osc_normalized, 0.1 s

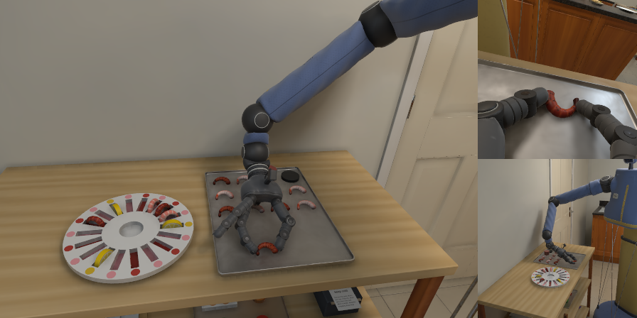R 512 -160 27, -51 75 -42, 77 61 16, 83, tips 0 -24 176, 15 126 155, -15 37 179. Base. Camera 343 381 567, 37 -79 -49, -89 -45 3

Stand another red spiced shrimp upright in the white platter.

[0.008, -0.003, 0.018, -0.008, -0.007, 0.014, 0.11, 0.000, 0.000, 0.000, 0.000, 0.000, 0.000, 0.000, 0.000, 0.000, 0.000, 0.000, 0.000]
